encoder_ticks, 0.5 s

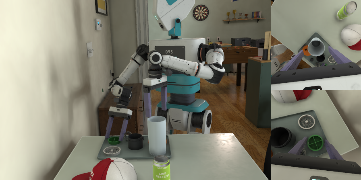R joints 33 30 -53 101 -160 77 50, 543 -149 33, 52 3 -85, 5 -100 0, 82. L joints 75 20 -61 80 -109 110 135, 529 118 219, 0 0 -100, 99 -13 0, 114. Torso joints 376. Base. Camera 1534 699 603, -80 -55 -23, -56 83 -5
2428,2387,1445,3200,231,2929,2616,82,2901,2279,1353,2953,806,3295,3583,114,376,0,0,2048

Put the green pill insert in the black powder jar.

2446,2390,1451,3224,254,2952,2601,65,2901,2279,1353,2953,806,3295,3583,114,376,0,0,2048
